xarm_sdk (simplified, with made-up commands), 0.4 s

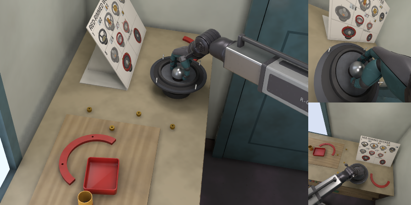R 675 -324 96, -1 2 -100, 80 -60 -2, 57, tips 15 12 122, 24 83 123, 7 84 123, -8 31 78, -18 32 70. Base. Camera 383 818 1059, 23 -68 -70, -92 -37 7
arm.set_servo_cartesian([674.7, -323.9, 95.6, -178.9, -0.4, 53.4])
arm.set_gripper_position(516)
arm.move_thumb(15.1, 11.8, 122.0)
arm.move_index(23.6, 83.2, 123.1)
arm.move_middle(6.5, 83.6, 123.0)
arm.move_ring(-8.4, 30.9, 77.8)
arm.move_little(-18.4, 32.0, 70.1)
base.move(0.0, 0.0, 0.0)

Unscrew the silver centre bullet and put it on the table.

arm.set_servo_cartesian([675.3, -323.9, 96.3, -180.0, 0.4, 2.0])
arm.set_gripper_position(521)
arm.move_thumb(15.2, 11.5, 122.1)
arm.move_index(23.4, 83.6, 123.3)
arm.move_middle(6.5, 83.5, 123.0)
arm.move_ring(-8.4, 30.9, 77.5)
arm.move_little(-18.3, 32.2, 70.6)
base.move(0.1, 0.0, 0.0)
